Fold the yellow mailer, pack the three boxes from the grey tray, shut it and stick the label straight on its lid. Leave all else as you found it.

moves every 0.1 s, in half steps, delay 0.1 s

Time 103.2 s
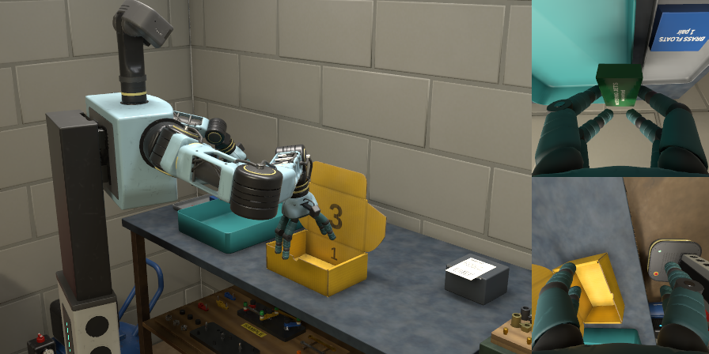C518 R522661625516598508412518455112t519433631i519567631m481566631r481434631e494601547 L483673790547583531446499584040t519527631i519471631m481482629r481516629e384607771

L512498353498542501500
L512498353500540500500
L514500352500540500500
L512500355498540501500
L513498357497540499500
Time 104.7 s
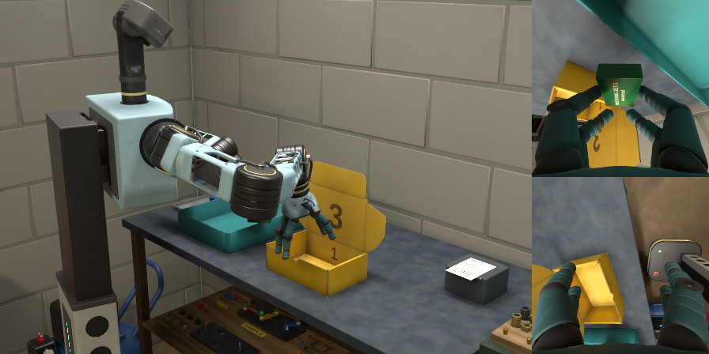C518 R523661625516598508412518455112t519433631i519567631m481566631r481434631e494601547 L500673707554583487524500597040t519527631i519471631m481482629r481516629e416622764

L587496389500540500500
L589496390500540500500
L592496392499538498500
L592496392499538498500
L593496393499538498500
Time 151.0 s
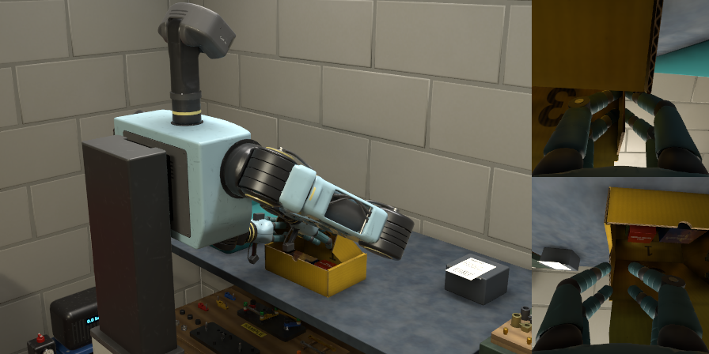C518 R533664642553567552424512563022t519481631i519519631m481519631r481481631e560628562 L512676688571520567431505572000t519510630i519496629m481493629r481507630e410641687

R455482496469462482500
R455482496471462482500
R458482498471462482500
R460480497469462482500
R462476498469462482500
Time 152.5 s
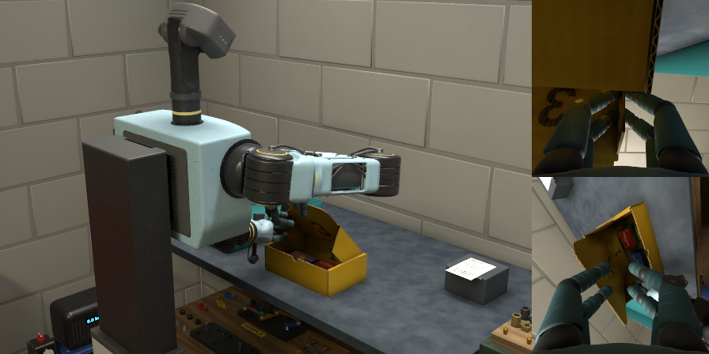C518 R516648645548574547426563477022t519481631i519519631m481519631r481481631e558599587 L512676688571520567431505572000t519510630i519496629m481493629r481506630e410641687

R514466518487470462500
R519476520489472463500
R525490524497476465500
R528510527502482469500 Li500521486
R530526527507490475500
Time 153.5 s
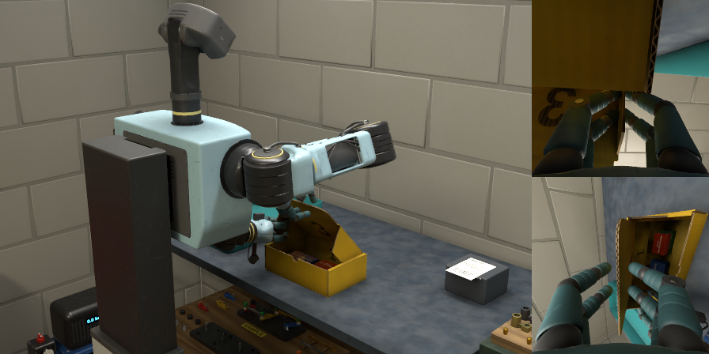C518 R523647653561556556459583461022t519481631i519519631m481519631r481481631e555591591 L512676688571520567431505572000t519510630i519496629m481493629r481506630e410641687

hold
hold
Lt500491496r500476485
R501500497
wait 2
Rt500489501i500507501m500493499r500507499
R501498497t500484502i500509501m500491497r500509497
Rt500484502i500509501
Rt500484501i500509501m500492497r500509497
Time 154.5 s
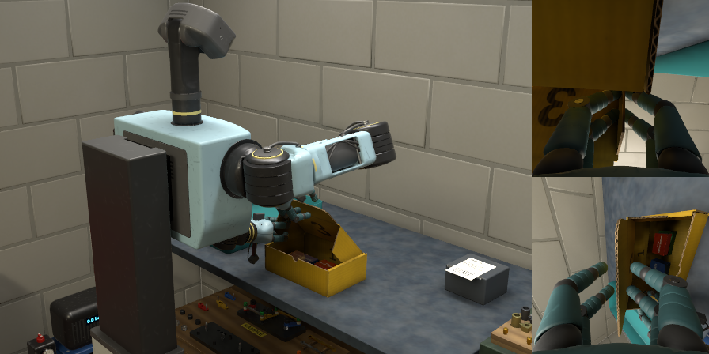C518 R524647653560556556459583461039t519469633i519524632m481513629r481487630e555591591 L512676688571520567431505572000t519510630i519496629m481493630r481506630e410641687

Rt500484499i500509501m500493497r500508497
Rt500484499i500509501m500493498r500507498 Li501522485m501510496
Rt500488499i500509500m500493498r500508496
Rt500492499i500509500r500508496
Rt500493500i500509500m500494497
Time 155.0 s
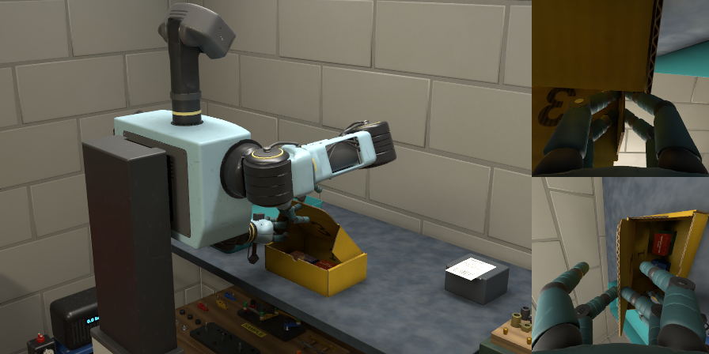C518 R524647653560556556459583461073t519448632i519536633m481508628r481492628e555591591 L512676688571520567431505572000t519510630i519496629m481493630r481506630e410641687

Rt500494499i500509499
Rt500495500i500509499m500494497
Rt500494499i500509499 Lt499492497
Ri500508499
hold
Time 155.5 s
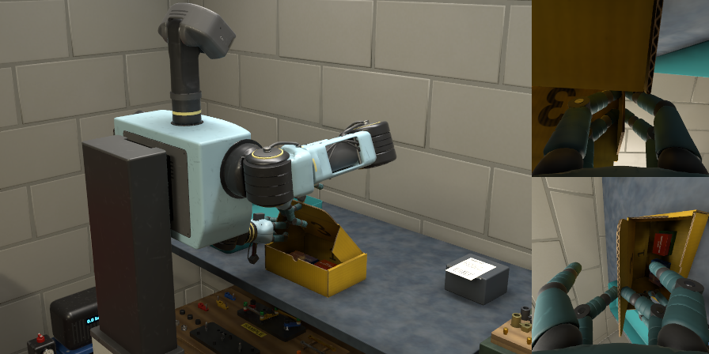C518 R524647653560556556459583461096t519438631i519550632m481508628r481492628e555591591 L512676688571520567431505572000t518510630i519496629m481493630r481506630e410641687

R498504494502500499500
R493510492503500497500
R488520487505500496500
R484528483506500493500
R484538483506500493500
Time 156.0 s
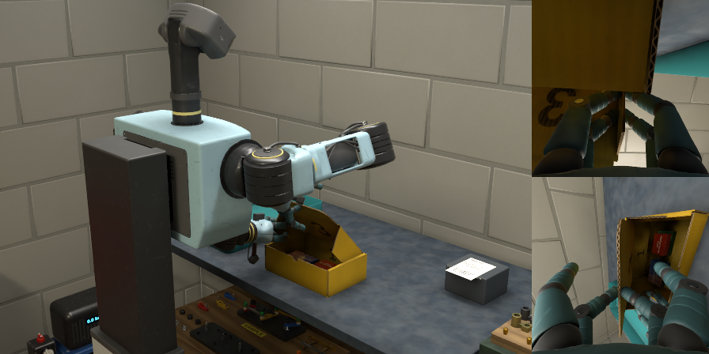C518 R522649652562554558461584463100t519437631i519553631m481507627r481492628e554592593 L512677688571520567431505572000t518510630i519496629m481493630r481506630e410642687

R485544484506500493500
R489548489t500499500i500503500
R494550491r500506497 Lt500492497r500476485
R499546496t500499500i500503500r500506498
R501542497496500501500i500503500 Lr500476484
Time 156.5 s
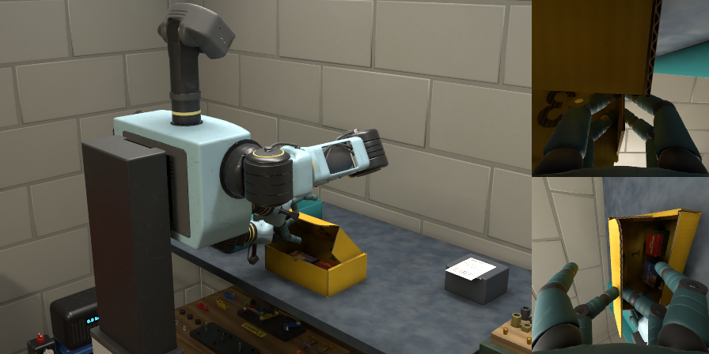C518 R520657650563550559463587466103t519436631i519555631m481507627r481491627e551598596 L512677688571520568430505572000t518510631i519496629m481493630r481506630e410642687

R502532499i500503500
Ri500503500r500505499
hold
hold
hold
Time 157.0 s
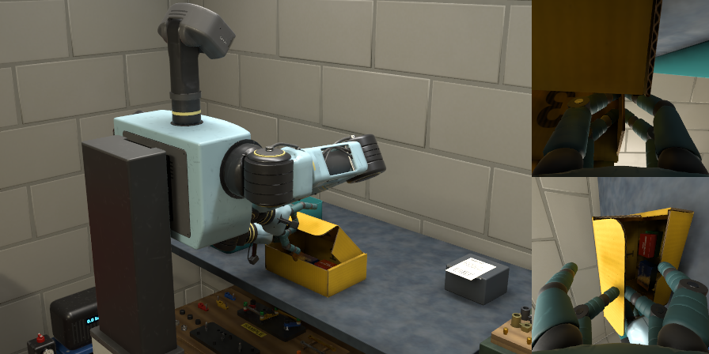C518 R520661650563551559463586465107t519435631i519559631m481509629r481491627e551600596 L512677688571520568430505572000t518510631i519496629m481492630r481506629e410642687

R501490497 L499498498t500494498i500517489m500508497r500482489
R500476496 L497498497t500498499i500506497m500503499r500493497
R501464497 L496498495t500501500i500499500m500499500r500501500
R502460499 L495498493t500503500i500497500m500497500r500503500
R502466499 L491496489t500505500i500496500m500495500r500505500
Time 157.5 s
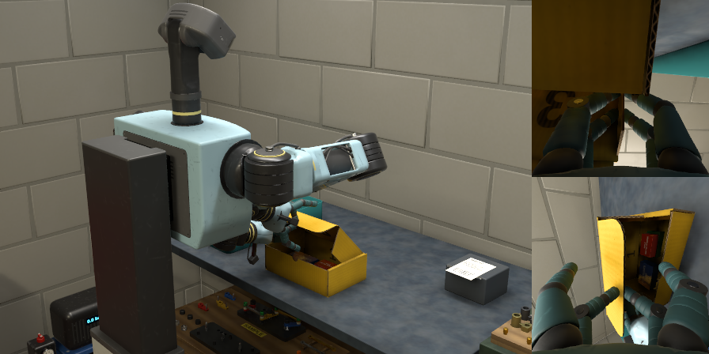C518 R520658650563551559463586465107t519435631i519559631m481508628r481492627e551597596 L511677688571520568430504572001t518511631i519494630m481491630r481507630e410642687

R502476499 L482494481t500509500i500488500m500490500r500511500
R495496493499500503500 L464490465t500507500i500489501m500492501r500510501
R488512486 L446486453501498502500
R484526481 L429486462504488509500
R481530480498500501500 L416490480505476517500
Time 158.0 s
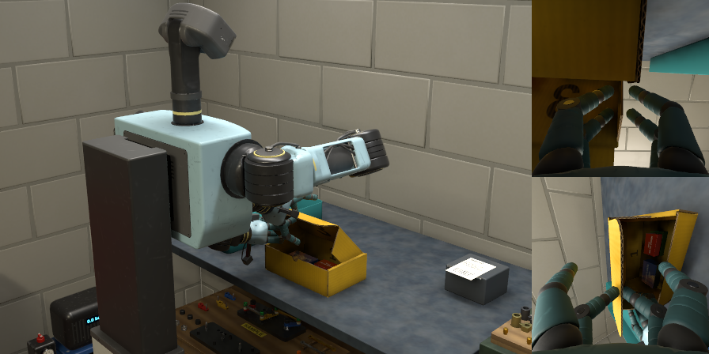C518 R519656649562552558462585464107t519435631i519559631m481507628r481491628e551597596 L505675682570521568430503571020t518519631i519482631m481482631r481518630e405641686

R488522486 L411496499505466524500
L416498517504462526500
L443498547496466527500
R500502496 L476496579484472530500m500510497e500474526
L511494608473482528500m500514497e508456542
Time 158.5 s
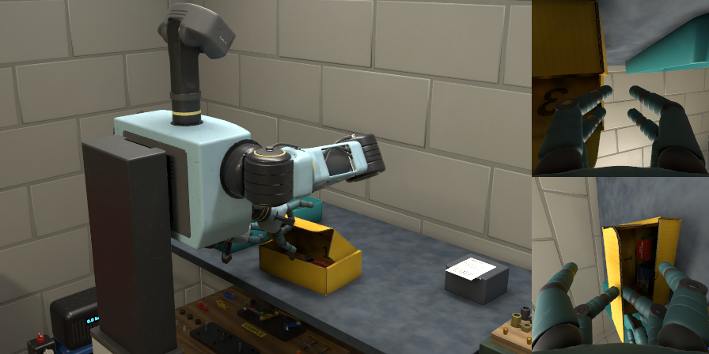C518 R517659647562553558462585464107t519435631i519559631m481507628r481491628e550599597 L490674685551531580418490556021t518519631i519482631m481471633r481519631e402640685

L539490622466488527500m500515496
L555488626461494522500m500513497
L564484621459498521500
L571484596457504517500
L578484570454508514500m500501500
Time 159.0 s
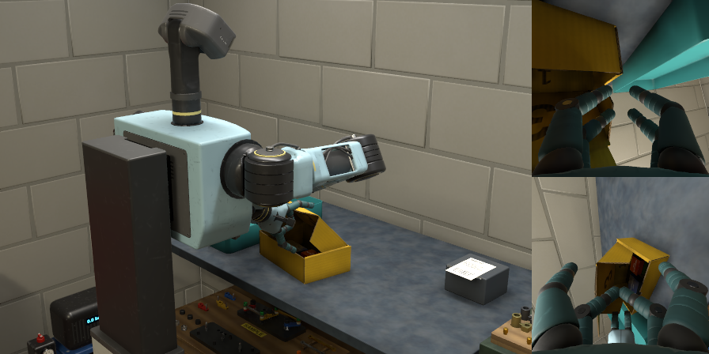C518 R517659647562553558462585463107t519435631i519559631m481505626r481493628e550599597 L498674709538558573416488553021t518519631i519482631m481487629r481519631e406632694

L587486538452512509500m500499501
L591488517453516506500m500497501
L593490501454518504500m500496502
L593490495454520504500m500495501
L592492489454520504500m500496501
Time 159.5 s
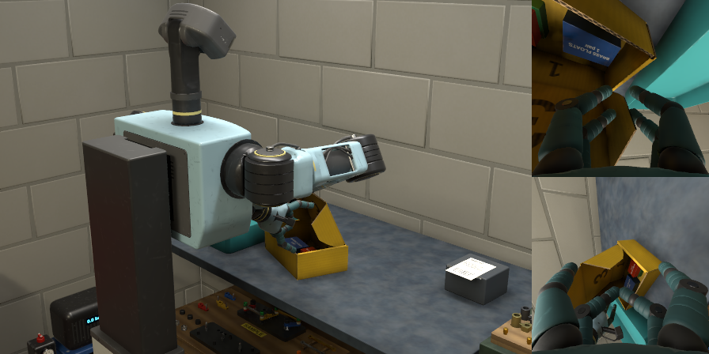C518 R517659647562553558462585463107t519435631i519559631m481505626r481493628e550599597 L516673716538580547422501562021t518519631i519482631m481485630r481520631e420631696

L591494480455520505500r500499500
L591500468455518505500
L589506453455518507500r500498500
L587512443454518508500m500499500
L586514435454518510500m500498501r500497500
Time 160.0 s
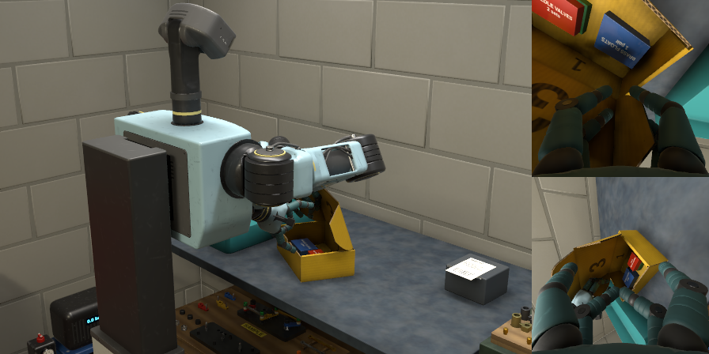C518 R517659648562553558462585463107t519435631i519559631m481505626r481493628e550599597 L534673711538591514430519568021t518519631i519482631m481482631r481521631e439630694

L584516431454518510500r500496500
L584516430456518509500
L583516432458518508500r500496499
L580516435460516508500
L557512449470512506500
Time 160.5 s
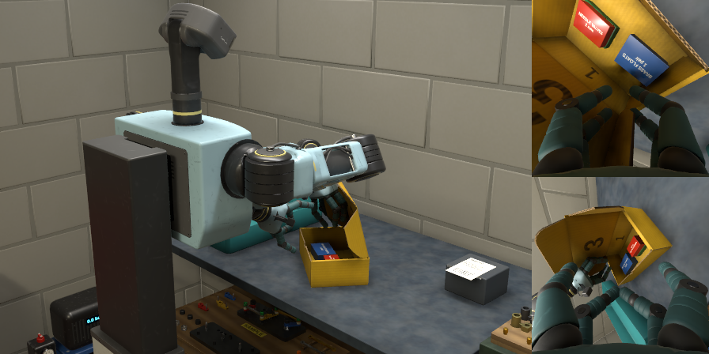C518 R517659647562553558462585463107t519435631i519559631m481505626r481493628e550600597 L551677698532593480437537568021t518519631i519482631m481480632r481519632e463624684

L529506465
Lr500499499
Lm500500499r500501500
hold
L497500499
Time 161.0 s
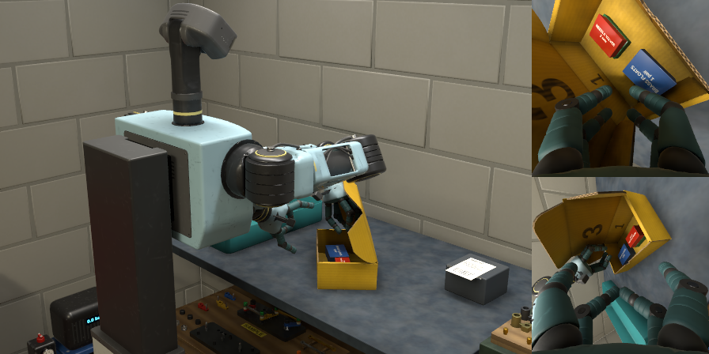C518 R517659647562553558462585463107t519435631i519559631m481505626r481493628e550600597 L557678693529590469439543567021t518519631i519482631m481481631r481518631e471620679

hold
Lr500501500
hold
R501500497503504503500t500509500i500491500m500519505r500483504 L495498498t500505500i500494500m500495500r500506500
R511498496508514510500t500512500i500488500 L488496496
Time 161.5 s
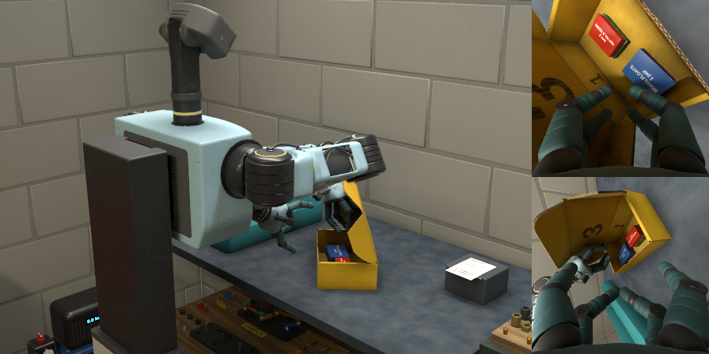C518 R518659647562553558461585464104t519437631i519558631m481507627r481491628e550600597 L557678693529590469439543567023t518520631i519481631m481480631r481519631e471620679

R520496492515524516500t500511500i500488500m500517504r500485503 L474492495
R526496490519532520500t500511500i500489500 L459486495i500498500
R527496487522534521500t500511500i500488500 L436482498501504497500
R527494487522534521500t500511500i500488500 L409480504508514488500e388546558
R525494488522534521500t500511500i500489500 L397480512516524481500
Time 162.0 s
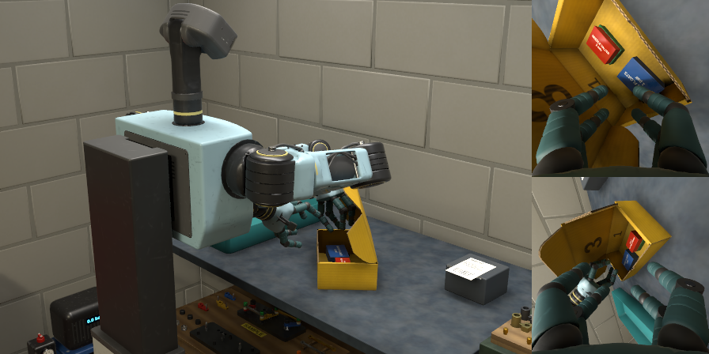C518 R523659646566555551445582484068t519456631i519540631m481523631r481476631e554603592 L549675693531590470441543569032t518524631i519476631m481476631r481524631e458627686

R528494489520534522500t500511500i500488500 L406480519520532475500
R528496489521534524500t500511500i500488500 L430480524521534472500
R530496488521534524500t500512500i500495500 L454480531521536472500
R532496487522536521500t500507500i500494500 L473482535521534472500
R532494487522536521500t500506500e515512472 L483482537523534471500
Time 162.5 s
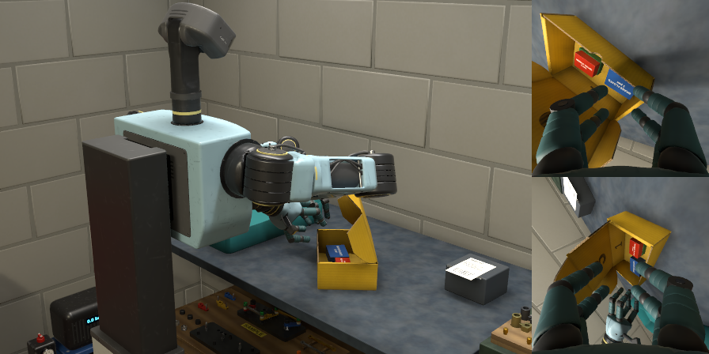C518 R528658644568559543431572510039t519472632i519528631m481524631r481476631e557607586 L535671699541588475466540585032t518524631i519476631m481476631r481524631e438631694

R530494488522534521500t500502499i500495499m500497499r500503499 L487484538523534471500
R528494489522534521500t500506499i500491498m500492498r500508498 L488484539523534471500
R527494487522534521500t500502500i500499500m500501500r500499500 L492484538523534471500
R529496486522534521500 L496486534525534471500
R531496485522534523500r500496501 L502488532524534469500
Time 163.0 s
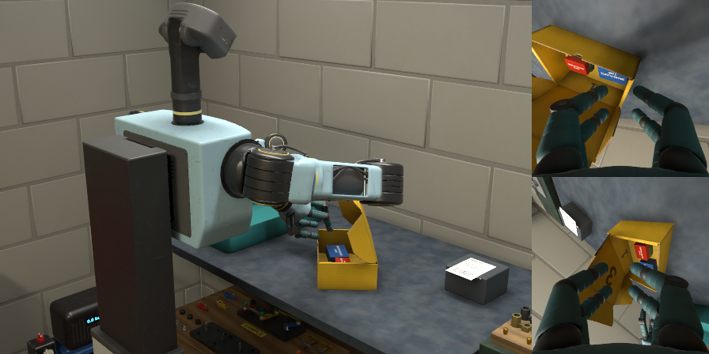C518 R534657641568564536427557537030t519476631i519522631m481522631r481478631e560610580 L533668707553582478495529596032t518524631i519476631m481476631r481524631e431631695

R530494488522534523500 L508488529524534469500
R530494488521534524500 L513490527522534469500
R530494488520534522500 L521492524523532471500
R530496488520534522500 L528494521523532471500
R530496488522536521500 L533496517525534471500
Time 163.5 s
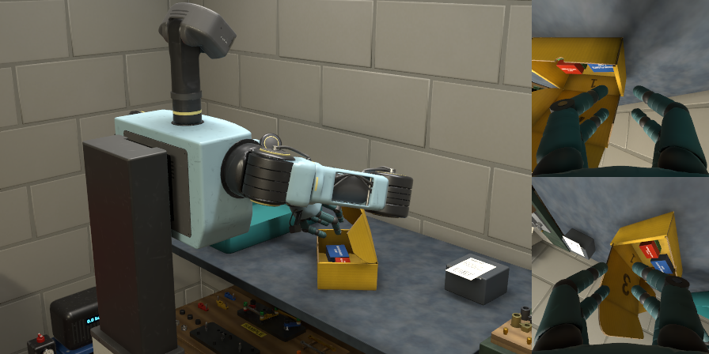C518 R541656639564571530430538561031t519476631i519524631m481524631r481476631e562613573 L537667713564573476523512597032t518524631i519476631m481476631r481524631e431632695

R530494488522536521500 L536496515524534469500
R529494486522534521500 L538496515524534469500
R527494487519530520500 L535496512521528472500
L525496507514518481500
R509498494507510506500
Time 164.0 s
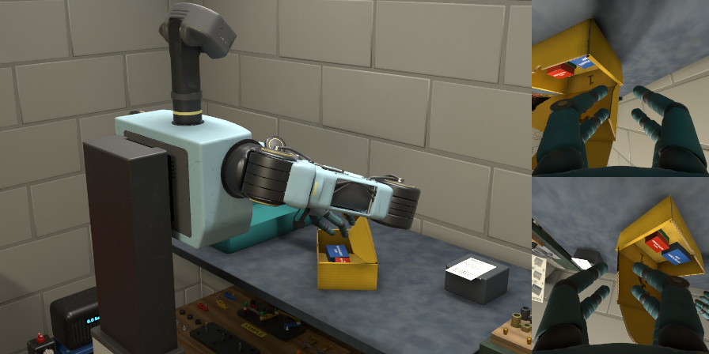C518 R546655637560576526442519579031t519476631i519524631m481524631r481476631e564616566 L544666716571564472543491590032t518524631i519476631m481476631r481524631e438632693

hold
hold
hold
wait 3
L498498494
hold
